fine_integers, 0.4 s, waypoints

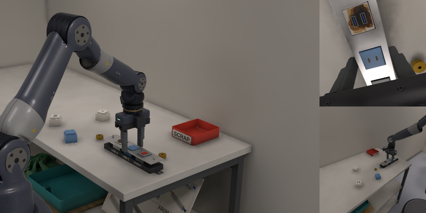R 553 160 47, 0 -1 -100, 100 10 0, 55. Base. Camera -328 -1209 772, 55 76 -34, 82 -58 3
55284,15964,4687,21058,23238,-90,5511,0,0,0

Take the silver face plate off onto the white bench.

55284,15964,5287,21124,23331,-21,4549,-24,-11,2
